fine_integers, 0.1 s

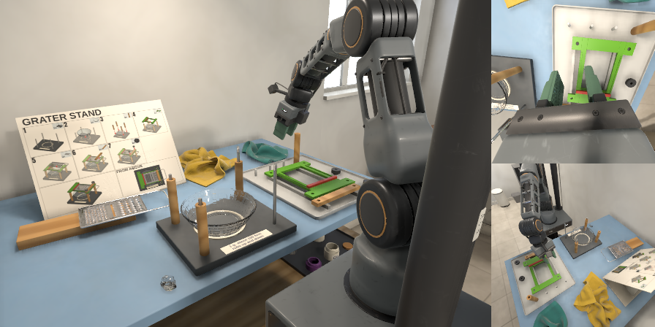R 545 -183 1034, 38 7 -92, 23 -97 2, 38. Base. Camera -163 477 1305, 76 -55 -36, -59 -81 -2
54539,-18300,103354,-30329,-3630,-6139,3781,0,0,0

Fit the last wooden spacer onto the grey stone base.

57301,-23904,103238,-30779,-1053,-6854,3781,3,0,3
